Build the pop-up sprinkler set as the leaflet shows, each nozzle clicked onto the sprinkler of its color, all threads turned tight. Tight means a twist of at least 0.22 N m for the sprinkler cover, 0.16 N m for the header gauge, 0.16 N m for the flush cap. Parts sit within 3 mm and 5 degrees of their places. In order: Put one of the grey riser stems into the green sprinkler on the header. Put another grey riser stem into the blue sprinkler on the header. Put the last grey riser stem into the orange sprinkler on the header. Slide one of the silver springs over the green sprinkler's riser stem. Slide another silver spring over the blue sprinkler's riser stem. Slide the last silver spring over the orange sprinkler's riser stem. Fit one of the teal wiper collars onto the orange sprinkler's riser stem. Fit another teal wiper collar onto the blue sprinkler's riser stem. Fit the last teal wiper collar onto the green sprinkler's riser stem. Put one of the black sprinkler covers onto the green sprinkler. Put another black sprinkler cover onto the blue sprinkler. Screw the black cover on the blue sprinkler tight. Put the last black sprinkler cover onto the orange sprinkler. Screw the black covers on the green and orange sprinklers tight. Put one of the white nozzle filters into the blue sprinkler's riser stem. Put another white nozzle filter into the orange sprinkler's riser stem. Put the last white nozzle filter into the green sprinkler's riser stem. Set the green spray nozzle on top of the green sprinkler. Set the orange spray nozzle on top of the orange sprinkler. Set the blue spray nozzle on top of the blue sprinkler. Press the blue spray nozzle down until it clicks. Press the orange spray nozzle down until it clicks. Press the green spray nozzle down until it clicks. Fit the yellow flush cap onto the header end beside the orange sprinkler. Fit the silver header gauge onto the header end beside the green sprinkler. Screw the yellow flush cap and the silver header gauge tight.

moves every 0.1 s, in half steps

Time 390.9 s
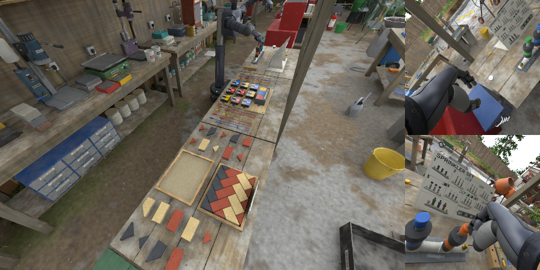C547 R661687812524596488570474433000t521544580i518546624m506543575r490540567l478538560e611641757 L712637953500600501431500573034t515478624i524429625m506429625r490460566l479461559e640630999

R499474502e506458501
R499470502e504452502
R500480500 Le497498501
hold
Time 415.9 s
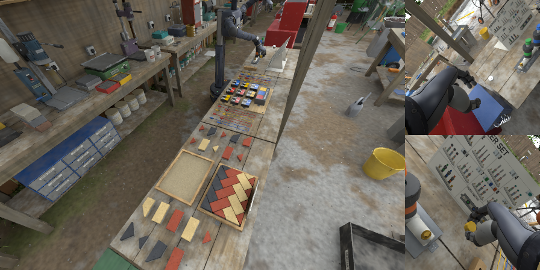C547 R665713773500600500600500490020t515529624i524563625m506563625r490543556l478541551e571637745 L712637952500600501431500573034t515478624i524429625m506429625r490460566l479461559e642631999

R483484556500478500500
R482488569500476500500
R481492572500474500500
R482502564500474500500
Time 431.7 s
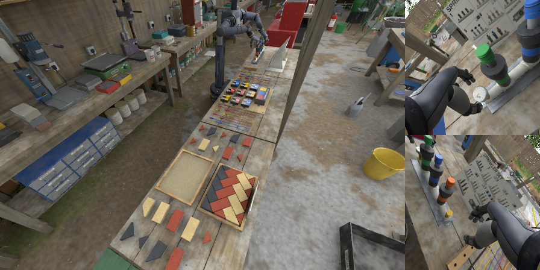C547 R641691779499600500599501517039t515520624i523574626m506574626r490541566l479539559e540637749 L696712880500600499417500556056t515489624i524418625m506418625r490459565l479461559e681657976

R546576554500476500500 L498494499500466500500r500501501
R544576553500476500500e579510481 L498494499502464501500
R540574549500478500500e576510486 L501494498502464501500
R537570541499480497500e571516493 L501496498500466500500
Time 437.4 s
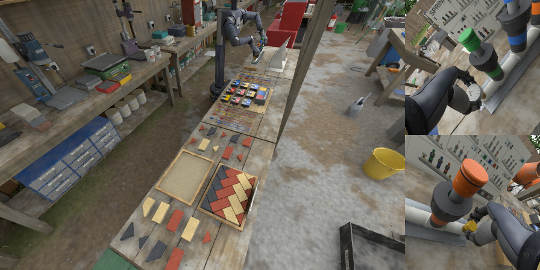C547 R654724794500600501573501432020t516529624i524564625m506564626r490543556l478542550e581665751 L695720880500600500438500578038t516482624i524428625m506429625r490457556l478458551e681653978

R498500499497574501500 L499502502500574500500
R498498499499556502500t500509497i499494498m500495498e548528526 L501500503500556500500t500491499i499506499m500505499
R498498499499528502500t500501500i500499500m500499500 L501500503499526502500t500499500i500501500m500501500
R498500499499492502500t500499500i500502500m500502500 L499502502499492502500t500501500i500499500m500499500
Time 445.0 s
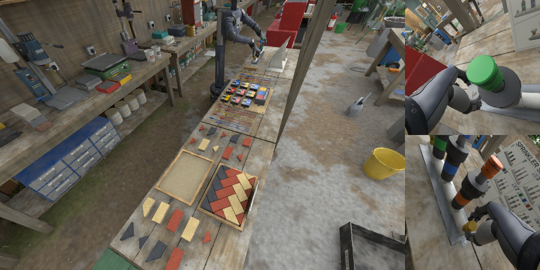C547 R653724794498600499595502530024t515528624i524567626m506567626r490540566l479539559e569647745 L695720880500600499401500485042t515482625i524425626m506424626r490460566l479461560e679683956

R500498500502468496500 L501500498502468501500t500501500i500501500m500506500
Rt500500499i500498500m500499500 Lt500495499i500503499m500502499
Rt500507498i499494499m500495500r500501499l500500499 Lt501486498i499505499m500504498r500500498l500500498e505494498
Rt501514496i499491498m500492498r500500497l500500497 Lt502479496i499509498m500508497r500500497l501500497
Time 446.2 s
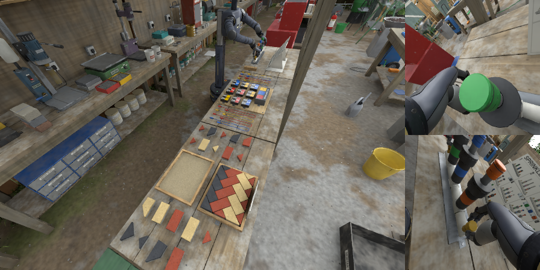C547 R654724794500600500590500543020t516531624i524565625m506566625r490540558l479540553e569645745 L695720880500600500404500471039t515481624i524427626m507427625r491460558l479460553e682681952

Lt502483497i499509498m499507498
R499500502499520502500r500501498l500501498 L501498503500520500500t502481496m499508498r499499499l500499499
R497500501499548502500 L501498503500548500500l500499499
R497500501500564500500 L499498502501564498500t500481496r499499499
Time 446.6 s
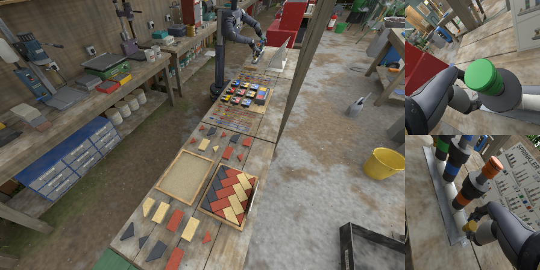C547 R653724794499600500598501521020t514531624i524565625m507566625r490541556l478541551e568647745 L695720880500600500400500494038t517481624i524428625m506428625r490459557l478458551e682678957

R500500500500578500500m499490496r499502499 L499498502498576499500r500499499
R500500500500590500500 L502500501500590500500e487434586
R501500498498600499500 L499500502500600500500
R501500498497604501500e577550519 L499500502500606500500
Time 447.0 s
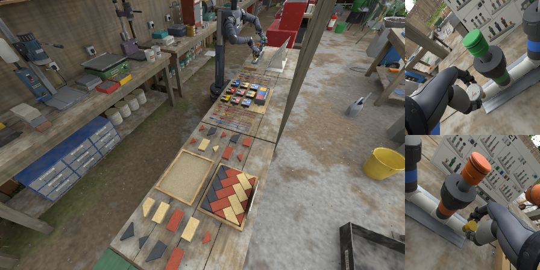C547 R654724795500600501588501453020t515531624i524565625m506566625r490543556l478541551e574657748 L695720880500600501419499559038t517480624i524427625m506427625r490458556l478458551e679666973

R499500497497598501500 L501500503497600501500t497482496i498510498m501507498r500499499e484436554
R499500497497586501500 L501500503497586501500
R499500497499578502500t502517495 L501500503498576499500t497484497
R497500497499554502500t501508498i499496499m500496499 L502498501498552499500t499492499i499505499m500504499
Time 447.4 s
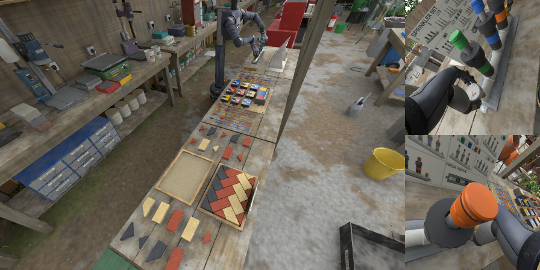C547 R654724795500600501545501410020t515530624i524565625m506565625r490543556l478541551e590667754 L695720880500600500469500595038t516480624i524427625m506426625r490457556l478458551e678656981

Rt499500500i500501500m500501500 Lt501500500i501500500m499500500r500501500
R497500497499482502500t499499500i500502500m500502500e493484492 L502500501500484500500t501502500i500498500m499499500
R497500497500446500500t499498500i500503500m500503500 L500500500502448501500t500503500i500497500m500497500e488536501
R497500497500424500500t500497500i500504500m500504500 L498500499500426500500t500504500i499497500m500496500e484560493
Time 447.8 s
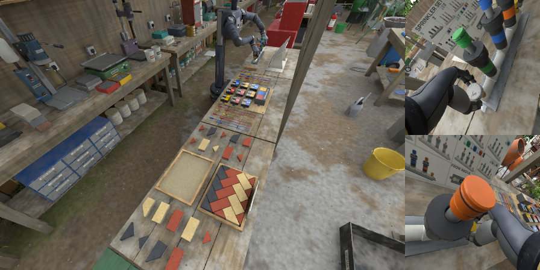C547 R654724794499600500562501422026t515527625i524567625m506568625r490543556l478541551e589665753 L695720880499600501449499586044t517483624i525423626m506424625r490458556l478458551e677658981

R498500499500408500500t500495499i500504500m500504500r500498502l500499502 L498500499498410499500t499504500i500496500m500495500r500501502l500501502
R497500501502398501500t500495500r500499504l500499503 L501498498498400499500i499497500m500497500r500501506l500501503
R498500499502396501500t500497500r500497505l501497504 L502498496501398498500t498502500r500501505l501503504
R498500499501400498500t500502500i499497500m500498500r500499508l501499507e441448484 L499498497501402498500t498496500i499503500m501503500r500501508l501502507
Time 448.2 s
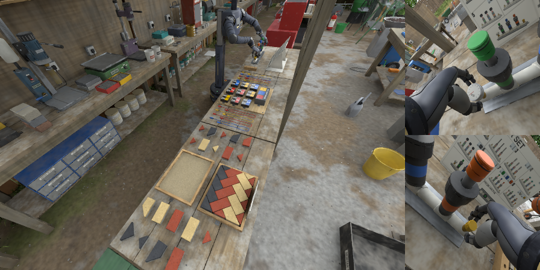C547 R653725794498600499599502484034t515522624i524571625m506571625r490540560l478539555e573655747 L696720880500600500404500530051t516486624i524420626m506420625r490460561l479461555e677673972

R500498500501412498500t500505500i499495500m500496500e469442486 L499500497500414500500t499494500i500505500m501505500
R500496500503426499500t500505500i499495500m500496500 L498500499502428501500i500505500m500505500
R500498500503432499500t500504500i500495500m500496500 L498500499502434501500t500501500i500505500m500505500e515528428
R500498500503450497500t500504500i500500499m500498500 L499500497502450501500t501500500i500506500m500505500e526496446
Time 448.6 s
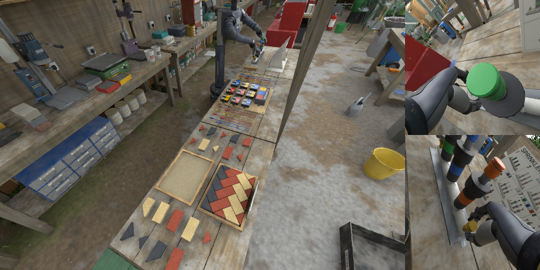C547 R654725794499600500593501538024t515528624i524566626m506567625r490540566l479539560e570645745 L695720880500600499403500476042t514484624i524426626m506427626r490460566l479461559e679683956

R501498498501476498500i500501500m500501500 L502500496503478499500i500501500m500505500
Rt500499500i500498500m501500500 Lt501495499i500502499m500501499
Rt500505498i499493499m500496499r500500499l500500499 L497500501500500500500t502487498i499504499m500503498r500499498l500499498
Rt501513496i499490498m500492498r500500497l500500497 Lt501485498i499506499m500505498r500500497l501500497
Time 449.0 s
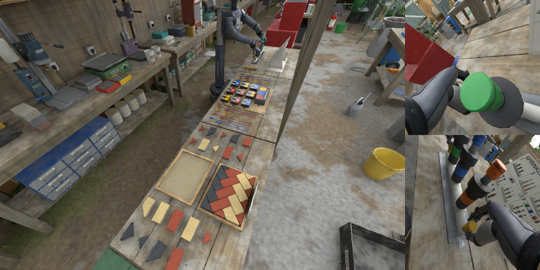C547 R654724794499600499590501543022t515529624i524566626m506566625r490541565l478539559e570644745 L695720880500600500404500471040t515482624i524427625m506428625r490460565l479461558e681682952

Rt501517495i499489497m499491497l501500497 Lt501485498i499508499m500507498l501500497
R497500501502516501500r500500497 L500498500500516500500t501484497i499509498m500508498r500500497l501500497
R497500501500542500500t501517495i498490497m500492497r500500497l501501498 L500498500500542500500t501482497i499510498m500509498r500500497
R497500501498562499500l501501498 L500498500500562500500r500500497l500500498e502456560
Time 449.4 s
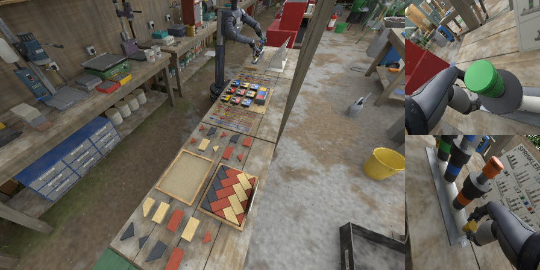C547 R653724794499600500597501524020t514531624i524565625m506566625r490540561l479540556e569646745 L696720880500600500400500491039t515482624i524428625m506429625r491460561l480461555e681680956

R498500499500574500500t503516495r500500497l500500498 L500500500500574500500t501481496i499510498r500500497l500500498
R500500500500588500500l500500498 L500500500500586500500t501480496m500509497l500500498
R500500500498600499500r500501497l500500498 L497500501500598500500r499499497l500499498
R501500498498604499500 L497500501499604502500
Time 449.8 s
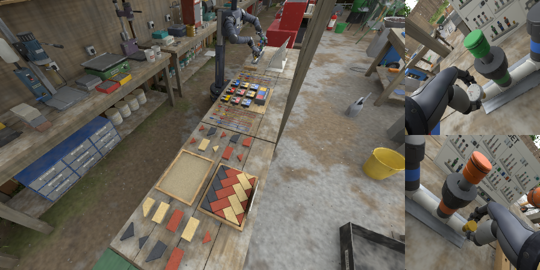C547 R654725794500600501590501457020t515531624i524565626m506565625r490541558l479540553e574656747 L696720880500600501417500556038t515481624i524427625m506428625r490460558l479460552e679668973

R501500498497600501500r500501498l500501498e582552528 L499500502499600502500l500499499e489430554
R499500497497588501500 L499500502499588502500
R499500497497578501500 L499500502500578500500t500482496i499511498r500499499l500499499
R499500497499560502500t501509498i499495499m500496499e550526525 L499500502498558499500t500490498i499506499m500506499
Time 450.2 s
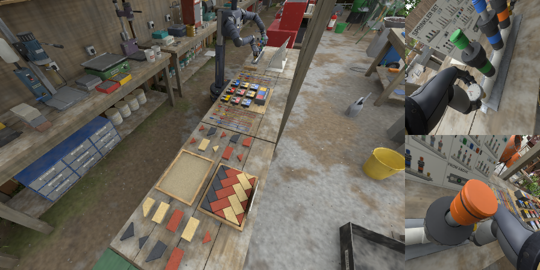C547 R654725795500600500547501412020t516530624i524565625m506565625r490541557l478541552e590667754 L696720880501600501467500594038t516481624i524427626m506428625r490459557l478459551e678656980

R499500497499528502500t500501500i500499500m499500500l500500501 L499500502497528501500t500499500i500501500m500501500r500501500l500501500
R497498497498492499500t500499500i500502500m500502500 L499500502499492502500t500501500i500499500m500499500r500501501l500501501
R496500498500454500500t500498500i500503500m500503500 L497500501502454501500t499503500i500498500m500498500e489532500
R496500498500426500500t500498500i500504500m501504500 L497500501502428501500t500504500i499497500m500497500e484558491
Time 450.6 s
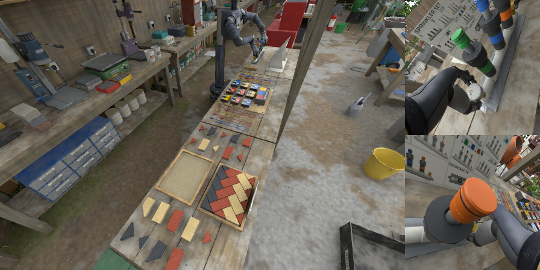C547 R654725794499600500559501420026t516527624i524567626m506567625r490541557l478541552e590665753 L695720880500600500452500588043t515483624i525424626m507425626r490460558l478460552e677658981

R498500499500410500500t499496500i500505500m500504500r500500502l500499501 L498500499500412500500t500505500i499495500m500494500r500500502l501500501
R500500500500398500500t499496500m500503500r500499504l501498503 L500500500500400500500t500503500m500494499l500500503
R500500500502396501500m500502500r500499503l500499502 L503500499500398500500m500496499r500499504l500501503
R498498499503398499500t500501500i500498500m500499500r500499506l501499506e438442483 L501500498501402498500t500498500i500501500m500501500r500501505l501501506
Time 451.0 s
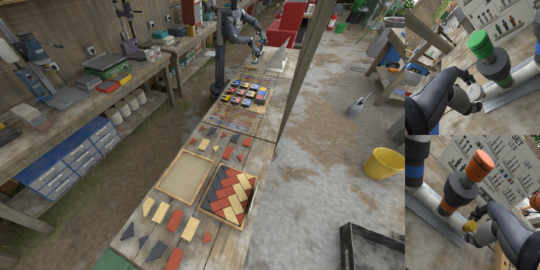C547 R653725794498600500598502480033t515523624i524572626m506571625r490540560l478539555e574656747 L696720880500600499406500533052t515487624i524420626m507419625r490460561l478460555e677672973

R500498500503408499500t500506500i500494500m500495500r500500506 L499500497501412498500t500494500i500505500m500505500r500500506l501501505
R499498502501424498500t500505500e484452491 L498500499502424501500
R499498502502432496500t500505500i500494500m500495500 L500502500502432501500t500495500i500506500m500505500e509538427
R500498500503444499500t500504500i500499500m500501500 L501502498502446501500t500501500i500506500m500505500e526500442
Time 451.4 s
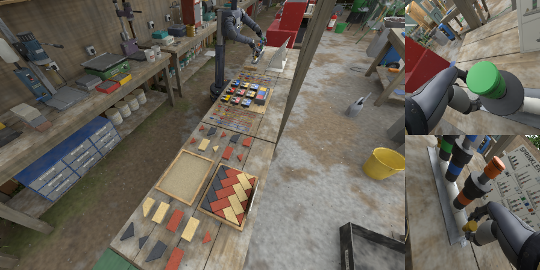C547 R654725794499600499593501536023t515529624i524566626m506567626r490540566l479539560e570645745 L695720880500600499403500478042t515483625i524426626m507425625r490460566l479461560e678684956

R501498498503472499500t500504500m500501500 L501500498502472501500i500506500m500505500
R500498500t500504499i499495499m500496499 Li500501500m500505500
Rt500510497i499491498m500492498r500500497l500500498 L497500501502500501500t501495499i500502499m500501499
Rt501517494i498487496m500490496l501500497 Lt501488498i499506498m500504498r500500498l500500498
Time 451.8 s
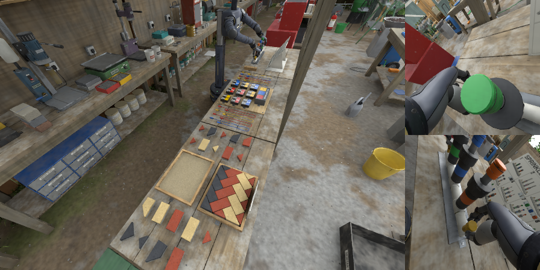C547 R654725794499600500591501542021t516530624i524565626m506566625r490540564l479539558e571643745 L696720880500600500404500471041t515483624i524428626m507427625r490460566l479461560e681682952

Rr500500497 Lt501482497i499510498m499507498r500500497l501500497
Rt501518494m499491497r500500497l501501497 Lt501487498i499509498m499506498
Ri498489497r500500497 Lr500500497l501499497
Rr500500497l500500498 L498500499t501487498r500500497
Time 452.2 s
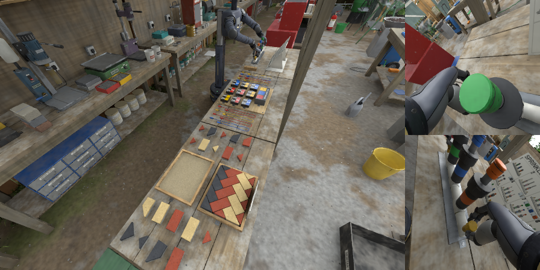C547 R654725794499600500591501542020t515530624i524564626m506565625r490540561l479540555e571643745 L696720880500600500404500471039t515482624i524429625m506428625r490460562l479460556e681682952

Rm500491497r500500497l500500498 Lm500506499l500500498
Lt501486498r500500497l500500498
Rr500501497l500501498 Ll500500498
L498498499500502500500t501485498i498509498r500499497l500499498
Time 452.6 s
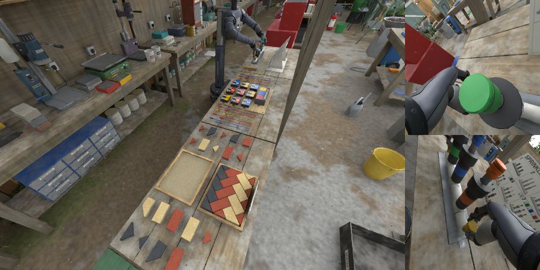C547 R654725794499600500591500542020t515530624i524564626m506565625r490541558l479540553e571643745 L696720880500600500404500471039t515482624i524428625m506428625r490460559l479460553e681682952

R497500501500522500500e488518501 L498500499500524500500i498510498m500507498l500499498
R497500501499550502500r499501499l500501499 L498500499500550500500e504464550
R498500499497566501500 L497498501500564500500t501482497i499511498m501508498r499499499l500499499
R498500499498578499500 L497500501500578500500t501482496m501508497l500499499
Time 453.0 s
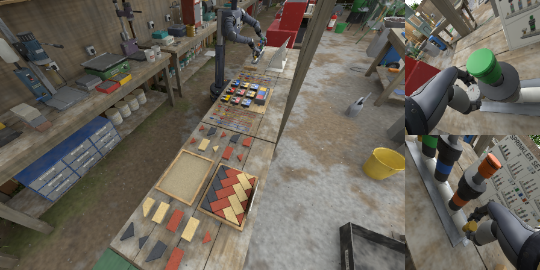C547 R654725794499600500600501505019t515531624i524564626m506565626r490542556l478541551e569648745 L696720880500600500400500509038t515482624i524428626m506428625r490459557l478459552e681676961

R498500499498592499500r500501499 L497500501500592500500i499512497r500499499
R499500497500600500500 L497500501500600500500r500499499
R499498497500604500500e578550522 L497500501500604500500m500509497r500498499e483428571
R499498497498598499500 L497500501499598502500
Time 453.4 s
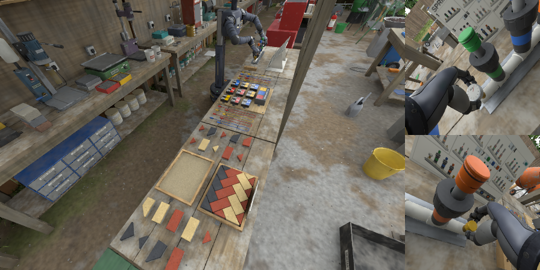C547 R654725795500600501577501436020t515530624i524564626m506565625r490543556l478541551e580659749 L695720880500600501434500575038t515481624i525428625m507428625r490457556l478458551e678663977

R499500497497584501500 L499500502499584502500e497448527
R497498497499576502500t501517495i498490497m500492497 L499500502499574502500t500485497i498511498m500508498
R497498497499552502500t500508498i499496499m500497499 L499500502498550499500t500493499i499505499m500504499
R496498498497518501500t500500499i500501500m500501500 L499498502498518499500t500501500i500499500m500499500
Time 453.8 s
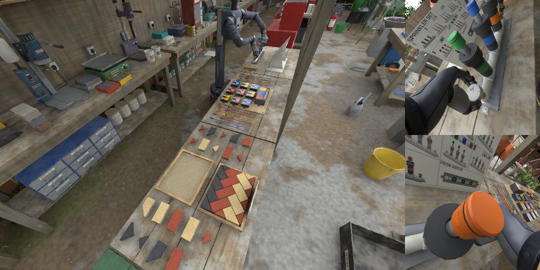C547 R654725794500600501540501408021t515529624i524564626m506565626r490543556l478541551e592668755 L695720880501600500473500596039t515482624i525428625m507427625r490457556l478458551e678655980

R496498498497478501500t500499500i500502500m500502500 L499500502500478500500t500501500i500498500m500498500e492518503
R496500498499442502500t500498500i500503500m500503500e460464473 L497500501502444501500t500503500i500497500m500497500e485546500
R496500498502422501500t500497500i500504500m500504500 L497500501502424501500t500504500i500497500m500496500
R498500499502408501500t499495500i500506500m500505500r500498502l500499502 L500500500500408500500t500504500i500495500m500495500r500501502l500501501e497564468
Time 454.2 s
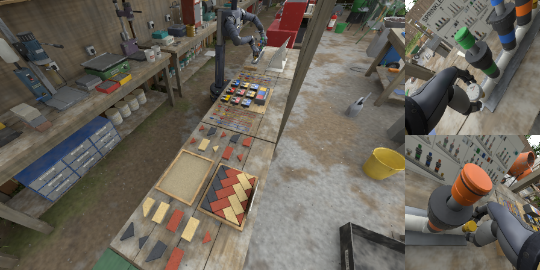C547 R654725794499600500575501434028t515526624i524569626m506569626r490542556l478541551e585662751 L695720880500600501435499576047t515485624i525423626m507423625r490457556l478458551e676662980

R498500499500398500500i500504500r500498506l500499503 L503498499498398499500t500502500i499496500m500496500r500502506l501502505
R498498499501396498500r500500505 L503498499499398497500m500498500r500501504l500501504
R497500501503400499500t500505500i499494500m500496500r500500508l501499507e441448484 L501500498501404498500t500495500i499505500m500503500r500502508l501501507
R498500499503414499500t500506500i499493500m500495500e472446489 L499500497502418501500t500494500m500505500
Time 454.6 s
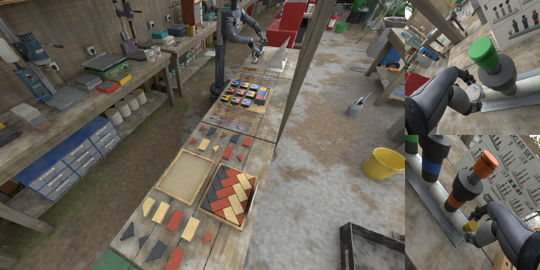C547 R653725794499600500600501502029t515525624i524569626m506569626r490541564l479540557e570652746 L695720880500600499401500512047t515484624i524423626m507422625r490459564l479461557e677678967

R500498500503430499500i500493500m500494500r500499504 L501500498502430501500i500506500m500505500
R500498500503436499500t500505500i500498499m500499500 L500502500502438501500t500501500i500506500m500505500e513526433
R498498499501450498500t500504500 L500502500502452501500i500506500m500505500e527490449
R500498500501476498500t500502500 L500500500503476499500i499500500m500502500
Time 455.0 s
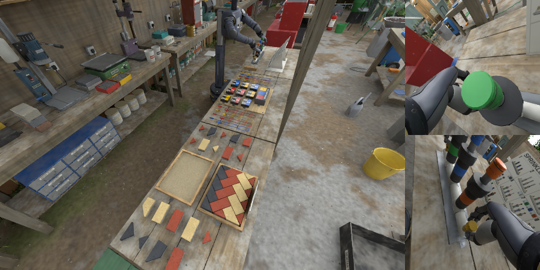C547 R654725794499600500591501542023t515529625i524567626m506567626r490540566l479539560e570643745 L696720880501600499404500471042t514484624i524429626m507427625r490460566l479461560e681683953

R500498500t500505498i499493499m500495498r500500499l500500499 Lt501493499i499503499m500502499r500500499
Rt501512496i499490498m500492497r500500497l500500497 Lt501485498i499506498m500505498r500500497l500500497
Rt501518494i499488497m500490496 Lt502480496i499510497m499509497
R497500501500512500500r500500497l501500497 L498498499502512501500t501482497i499510498r500500497
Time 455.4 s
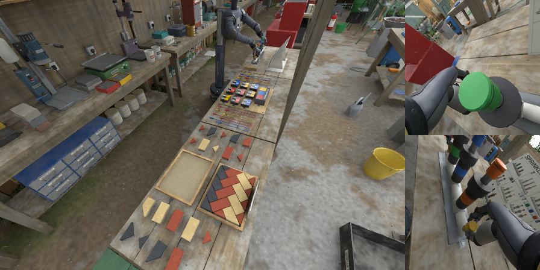C547 R654725794499600500591500542020t516530624i524565626m506565625r490540564l479540557e571643745 L695720880500600500404500472038t515481624i524428625m506427625r490460563l479461557e681682952

R497500501499540502500i498489497m500491497r500500497l501501498 L500498500500540500500t501484497m500508498r500500497l501499498e505470537
R497500501499560502500t501514496i498491498m500492498r500500497l501501498 L499498502500562500500t500488498i499508499m500506499r500500497l501499498
R498500499498572499500t502517495i498489497m499491497r500500497l500500498 L499500502500572500500t501487498r500500497l501499498
R498500499498588499500r500500497l500500498 L500500500500586500500t499485497i498510498m500507498r500500497l500500498
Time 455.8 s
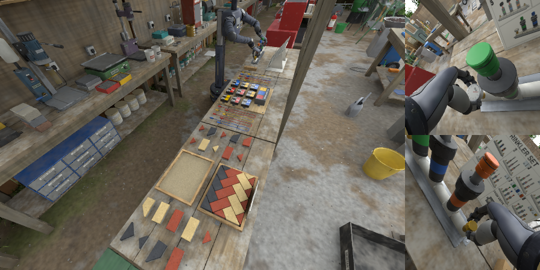C547 R653725794499600500600501496020t514531624i525565626m506566625r490540560l479540554e570649746 L695720880500600500402500519039t516481624i524428625m506427625r490460560l479459554e681675963

R499500497498600499500t503517495l500500498 L499500502499598502500t499482497i498511498m500508498l500500498
R501500498498604499500r500501497l500501498e572550519 L499500502499604502500r500499498l500500498e481428577
R501500498498602499500 L499500502500602500500r500499498l500499498
R499498497497590501500 L499500502500588500500e495442535
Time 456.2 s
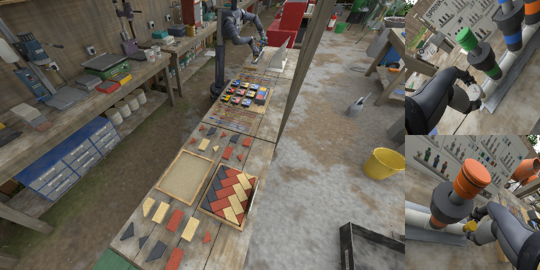C547 R654725795500600501569500428019t515530624i525564626m505565625r490541557l479541552e583660750 L695720880500600501442499581038t516481624i524428626m506427625r490459557l479459552e678661978

R499498497499578502500r499501499l500501499 L499500502499578502500
R499500497499562502500t501511497i498494498m500495498r500501500 L501500503497562501500t499489498i499507498m500505498r500499500
R497498497497532501500t500502500i500499500m500499500r500500501l500499500 L501500503498532499500t500498500i500501500m500501500r500500501
R496498498497494501500t500499500i500502500m500502500r500499500l500499501e500490496 L502500501500496500500t500501500i500499500m500499500
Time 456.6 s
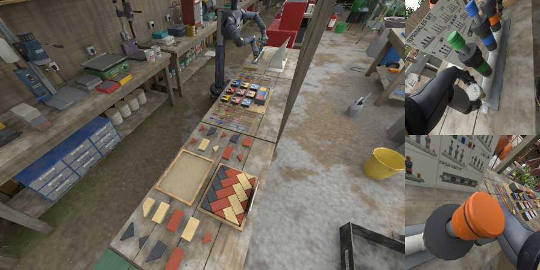C547 R654725794500600500541500409021t516528625i525565626m505565625r490541557l478541552e593668755 L695720880500600500473500596040t516481625i524426626m506426625r491459557l478459552e678654981

R498500499500456500500t500498500i500503500m500503500e470470478 L500500500502456501500t500503500i500498500m500498500e488532501
R498500499502430501500t499497500i500504500m500504500 L498500499502430501500t500504500i499497500m500497500e482560496
R498500499500412500500t499495500i500507500m500506500r500500501l501500501 L498500499500414500500t500506500i499494500m500495500r500500501l500501501
R498500499500398500500i499505499m500504500r500498503l500500503 L500500500499402497500t500503500r500500502l500502504
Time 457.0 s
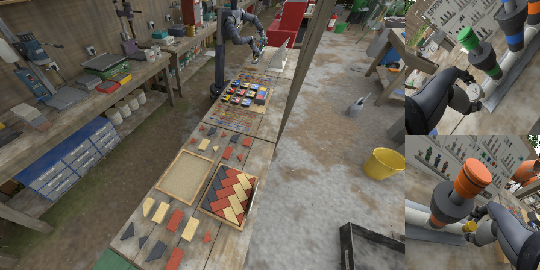C547 R654725794499600500582501443031t515524625i525571626m506570625r490540558l478541553e583660750 L695720880499600500426499568050t516486625i524421626m506422626r491459558l478459552e676664979

R498500499502396501500r500500506 L501500498499398497500t499501500i500497500r499499504l500501503
R498498499503398499500i499500500m501500500r500500504l500499502e436444482 L502498496500400500500r499500504
R498498499501408498500t500507499i500496500m501495500r500501506l501498505 L501498498500410500500t499494500i500505500m501505500r500501506l501501505
R500498500501422498500e482454492 L500500500503424499500t500494500
